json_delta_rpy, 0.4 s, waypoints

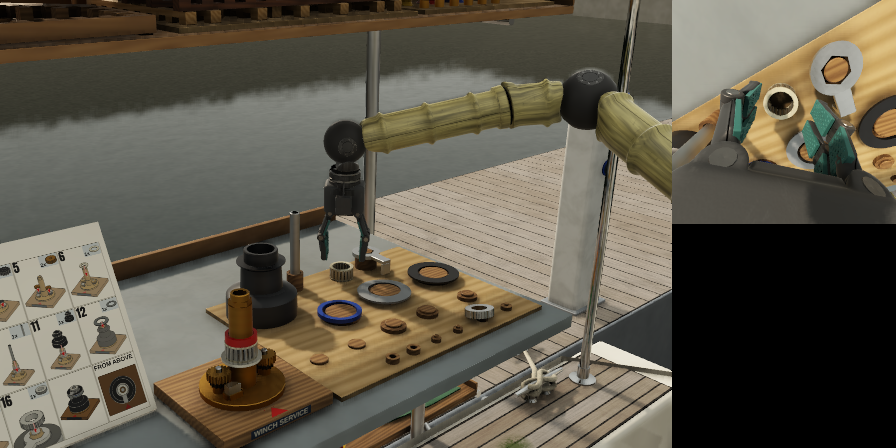R 869 -316 71, 0 0 -100, -92 -39 0, 65. Camera 210 1055 684, 42 -84 -34, -89 -45 1

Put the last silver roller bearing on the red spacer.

{"arm": {"position": {"x": 2.4, "y": 3.6, "z": -30.3}, "rotation": {"roll": 0.3, "pitch": -0.4, "yaw": 0.0}}}
